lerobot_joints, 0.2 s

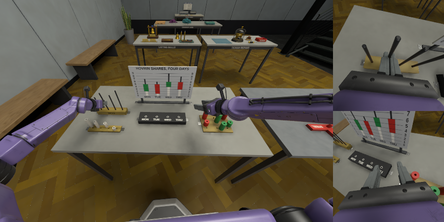R joints 161 43 6 125 1 8 121, 561 -224 194, 74 38 -56, 47 -88 1, 48. L joints 81 58 91 78 61 38 11, 726 374 98, 77 -11 -63, -14 -99 0, 6. Torso joints 711. Base. Head -4 46. Camera 130 -6 608, 69 -5 -72, -8 -100 0
{"right_j1.pos": 161.3, "right_j2.pos": 42.6, "right_j3.pos": 6.0, "right_j4.pos": 125.2, "right_j5.pos": 0.6, "right_j6.pos": 8.2, "right_j7.pos": 121.1, "right_grip.pos": 51, "left_j1.pos": 80.6, "left_j2.pos": 58.5, "left_j3.pos": 90.9, "left_j4.pos": 77.5, "left_j5.pos": 60.7, "left_j6.pos": 38.0, "left_j7.pos": 11.5, "left_grip.pos": 6, "t1.pos": 711.3, "forward.pos": 0.0, "left.pos": 0.0, "turn_left.pos": 0.0, "pan.pos": -4.4, "tilt.pos": 46.1}

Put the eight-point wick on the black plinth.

{"right_j1.pos": 155.8, "right_j2.pos": 35.9, "right_j3.pos": 3.2, "right_j4.pos": 123.3, "right_j5.pos": 3.9, "right_j6.pos": 16.9, "right_j7.pos": 124.4, "right_grip.pos": 51, "left_j1.pos": 81.6, "left_j2.pos": 58.9, "left_j3.pos": 91.0, "left_j4.pos": 78.2, "left_j5.pos": 60.8, "left_j6.pos": 39.2, "left_j7.pos": 10.9, "left_grip.pos": 0, "t1.pos": 711.4, "forward.pos": 0.0, "left.pos": 0.0, "turn_left.pos": 0.0, "pan.pos": -4.3, "tilt.pos": 46.1}
